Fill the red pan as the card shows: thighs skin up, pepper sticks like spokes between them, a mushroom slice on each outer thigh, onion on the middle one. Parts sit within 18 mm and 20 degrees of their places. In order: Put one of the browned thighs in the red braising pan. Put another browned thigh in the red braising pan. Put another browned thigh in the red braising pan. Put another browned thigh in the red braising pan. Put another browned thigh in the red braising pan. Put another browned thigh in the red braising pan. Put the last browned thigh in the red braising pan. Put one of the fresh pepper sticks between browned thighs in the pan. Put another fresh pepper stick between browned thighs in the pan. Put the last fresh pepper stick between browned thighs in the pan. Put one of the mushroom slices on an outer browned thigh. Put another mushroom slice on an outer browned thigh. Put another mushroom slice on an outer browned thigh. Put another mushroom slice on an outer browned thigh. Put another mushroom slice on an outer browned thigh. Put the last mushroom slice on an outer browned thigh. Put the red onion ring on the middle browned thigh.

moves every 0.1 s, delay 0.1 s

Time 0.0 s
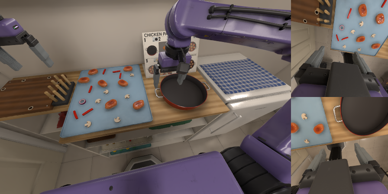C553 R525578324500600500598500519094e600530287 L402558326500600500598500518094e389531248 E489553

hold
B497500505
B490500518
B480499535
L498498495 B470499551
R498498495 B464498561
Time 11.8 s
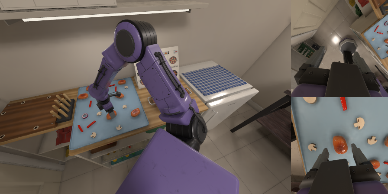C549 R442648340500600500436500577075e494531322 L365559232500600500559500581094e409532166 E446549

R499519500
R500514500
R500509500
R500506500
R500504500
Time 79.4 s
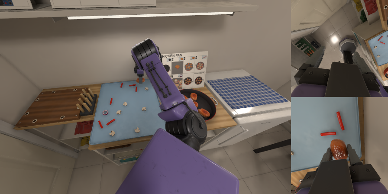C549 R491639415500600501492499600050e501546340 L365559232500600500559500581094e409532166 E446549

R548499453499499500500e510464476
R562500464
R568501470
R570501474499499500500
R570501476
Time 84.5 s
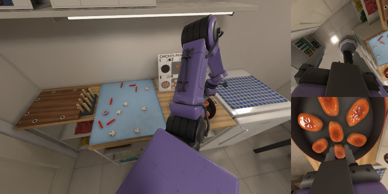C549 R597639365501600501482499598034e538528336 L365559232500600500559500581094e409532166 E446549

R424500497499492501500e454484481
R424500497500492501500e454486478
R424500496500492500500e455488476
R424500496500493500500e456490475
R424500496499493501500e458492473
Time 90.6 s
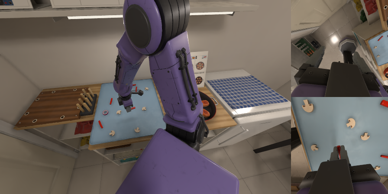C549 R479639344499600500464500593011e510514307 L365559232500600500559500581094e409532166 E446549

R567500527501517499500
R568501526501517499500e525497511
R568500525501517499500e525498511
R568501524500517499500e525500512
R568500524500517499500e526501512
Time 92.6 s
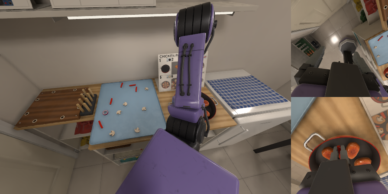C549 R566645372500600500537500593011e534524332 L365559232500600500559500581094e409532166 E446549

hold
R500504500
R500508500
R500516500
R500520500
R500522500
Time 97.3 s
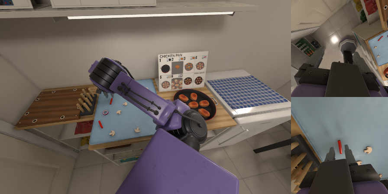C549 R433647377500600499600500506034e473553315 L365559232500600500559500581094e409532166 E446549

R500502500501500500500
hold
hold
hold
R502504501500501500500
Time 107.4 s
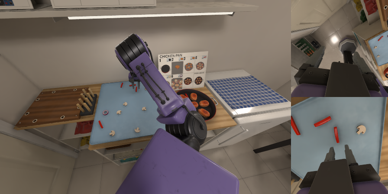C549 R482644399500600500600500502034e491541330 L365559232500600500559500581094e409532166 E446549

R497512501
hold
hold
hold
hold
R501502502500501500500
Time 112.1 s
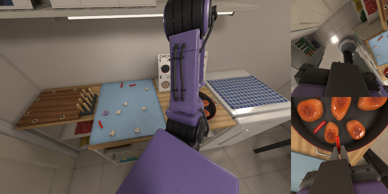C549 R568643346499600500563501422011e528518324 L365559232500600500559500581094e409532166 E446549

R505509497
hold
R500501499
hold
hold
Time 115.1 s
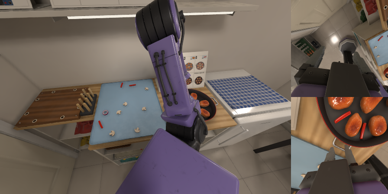C549 R544639359501600500579499439034e507521318 L365559232500600500559500581094e409532166 E446549

R426500492500476501500
R427500484500476501500
R427500479500476501500
R429500475500477501500
R430500473500477501500
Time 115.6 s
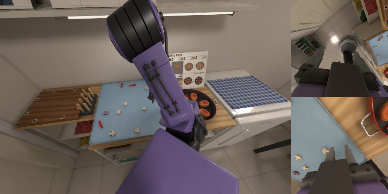C549 R515639354501600500595499468034e496520303 L365559232500600500559500581094e409532166 E446549

R430500472500477501500e496494467
R430500471499476501500e506491477
R430500472499476501500e511490487
R429500473499476501500e511492493
R429499473500477501500e505496496
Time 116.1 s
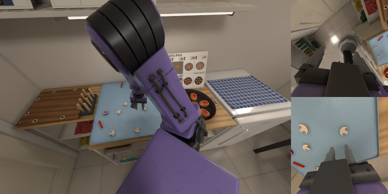C549 R487639343501600500600499501034e495518293 L365559232500600500559500581094e409532166 E446549

R428499473500477501500e501499500
R428499472500476502500e498502505
R428499472500476502500e495505509
R428499472499476502500e492508511
R428499473499477501500e487511512
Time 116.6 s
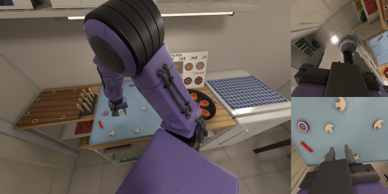C549 R458639332501600501594499533034e494519294 L365559232500600500559500581094e409532166 E446549

R429501473499477501500e483515514
R432505473500478501500e479519516
R443515477500481501500e477522517
R457523483500486501500
R474525490
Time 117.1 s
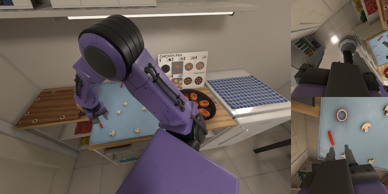C549 R433643323501600500581499558034e485527299 L365559232500600500559500581094e409532166 E446549

R487521495500496501500
R495513498
hold
hold
hold
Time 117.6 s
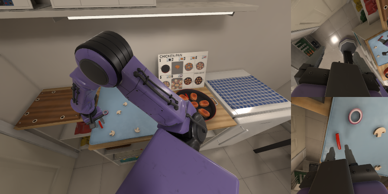C549 R430649321500600500579499561034e481531300 L365559232500600500559500581094e409532166 E446549

hold
R501505500500501501500
R501510499500502501500
R502516499500502500500
R501519499500502500500
R500516500
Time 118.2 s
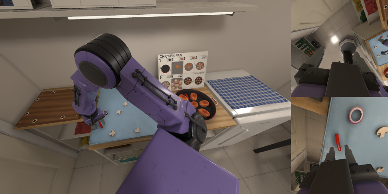C549 R430653321500600500580500560034e479533301 L365559232500600500559500581094e409532166 E446549

R500512500500501500500e496507507
R500507500e499504508
R500504500e501503508
R500502500
R500501500
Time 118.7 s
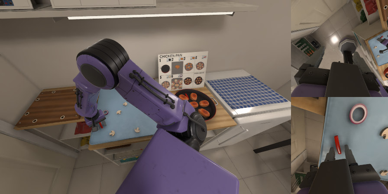C549 R430656321500600500581500559034e479535303 L365559232500600500559500581094e409532166 E446549

hold
R500500500500500500475
hold
hold
hold
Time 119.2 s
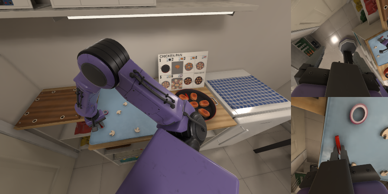C549 R430656321500600500581500559011e479535304 L365559232500600500559500581094e409532166 E446549

R500499500
R500493500500500500497
R501485500
R504470502
R510458506500501500500
R523457516500502500500
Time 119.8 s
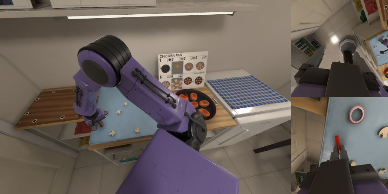C549 R431650321500600500581500559010e483530302 L365559232500600500559500581094e409532166 E446549

R538464527500504500500
R550478536499505500500
R556489540499505500500
R559497542499505499500
R561500543500505499500
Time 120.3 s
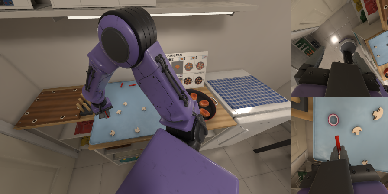C549 R447639333499600500584501554010e498520308 L365559232500600500559500581094e409532166 E446549

R561501543500505499500
R561500543500505499500
R561500543500506500500
R561500543501506499500
R562501543501506499500
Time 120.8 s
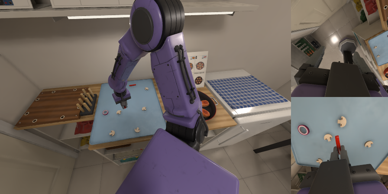C549 R471639351499600499588501548010e512518317 L365559232500600500559500581094e409532166 E446549

R562501541501505499500
R564500538500505499500
R567500534500506499500
R570500526500506499500
R572500518501506500500
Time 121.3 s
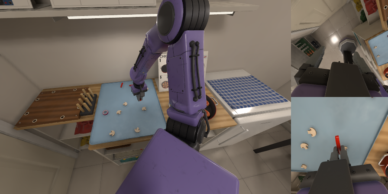C549 R497639366500600499591501541010e527518323 L365559232500600500559500581094e409532166 E446549

R573501507501506500500e531495495
R574500498501506499500e521493490
R573500489500506499500e512491485
R571499482500506499500e507490482
R570500475500506499500e501491482
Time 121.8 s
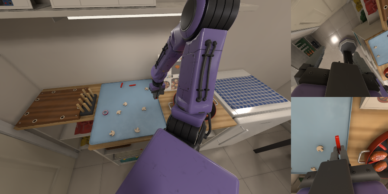C549 R526639367499600500594501534010e536515319 L365559232500600500559500581094e409532166 E446549

R569499471501506499500e497492484
R568499468501506499500e496493487
R567499468501506499500e499496491
R567499467500505499500e502498496
R568499468500505499500e505501500
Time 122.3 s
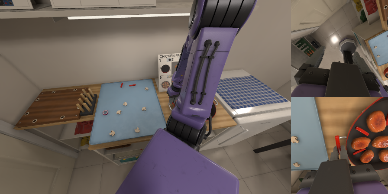C549 R551639356499600500596501526010e537513314 L365559232500600500559500581094e409532166 E446549

R568499468500505499500e508502504
R568500467500505499500e511505508
R568500467500505498500e514507511
R566502468500506498500e517510515
R559507472500505498500e520513519
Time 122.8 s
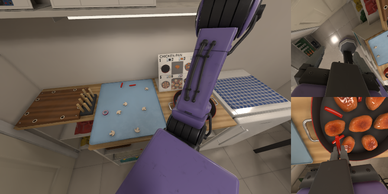C549 R580640341499600500598501519010e543515317 L365559232500600500559500581094e409532166 E446549

R548512478500504499500e521516522
R532516485e518516520
R519515492e513513516
R508511497e507508510
R503505499e502504505
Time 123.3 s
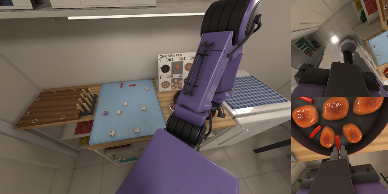C549 R595645334499600500599501515010e550520323 L365559232500600500559500581094e409532166 E446549

Re500501502
hold
hold
hold
R500504500
R500508500
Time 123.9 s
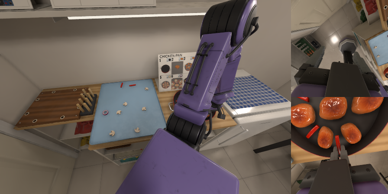C549 R596646334500600500599500515010e551521324 L365559232500600500559500581094e409532166 E446549

R500515500e508509509
R500520500e509513513
R501522500e510514514
R500520500e509513512
R500514500
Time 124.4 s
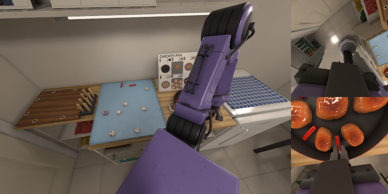C549 R596652334499600500599501515010e554524328 L365559232500600500559500581094e409532166 E446549

R500510500
R500506500e500505506
R500504500500500500510e497505507
Re496503505
hold
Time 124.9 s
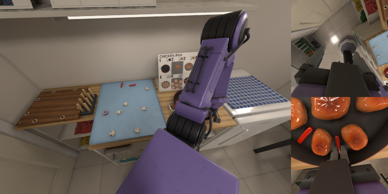C549 R596656334500600500599500514020e555528331 L365559232500600500559500581094e409532166 E446549

hold
R500499500
R500493499e491498503
R499485500e480496505
R496471502e461493507
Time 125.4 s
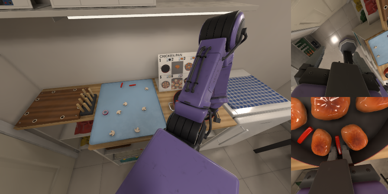C549 R596655334500600500599500515020e553527332 L365559232500600500559500581094e409532166 E446549

R490459505500501500513e444493506
R476458514501501500500e435490500
R460465522501502500500
R446478529
R440489533502502501500
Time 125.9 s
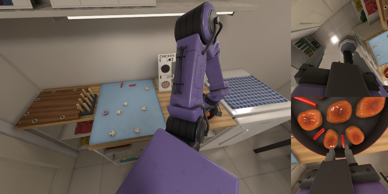C549 R588641339500600501599500513033e529523331 L365559232500600500559500581094e409532166 E446549

R437496534502502501500e452496483
R436499535502502501500e455499483
R435500536502502501500e456501483
R435500536502502501500e460503482
R435500536503503501500e463504482
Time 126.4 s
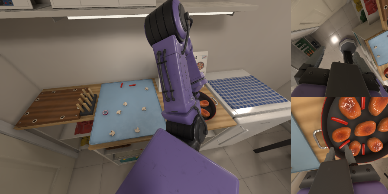C549 R562639353500600504599499510033e509523324 L365559232500600500559500581094e409532166 E446549

R435499536e465506482
R435499536503502501500e467508484
R435500536502502501500e469510485
R434500536502503501500e471512487
R435500537503503501500e473514489
